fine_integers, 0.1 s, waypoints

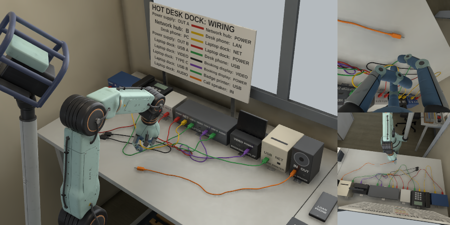R 380 98 84, -2 23 -97, -14 96 23, 28, tips 0 29 102, 17 9 147, -16 9 147. Base. Camera -504 -883 1179, 59 56 -58, 65 -76 -7
38002,9839,8444,2295,-31046,-3696,2820,0,2859,10215,1680,916,14653,-1612,923,14689,0,0,0

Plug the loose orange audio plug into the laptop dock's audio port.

34869,8913,6164,5166,-30418,-3467,2743,0,2875,10268,1687,923,14649,-1664,890,14671,-11,-58,-3
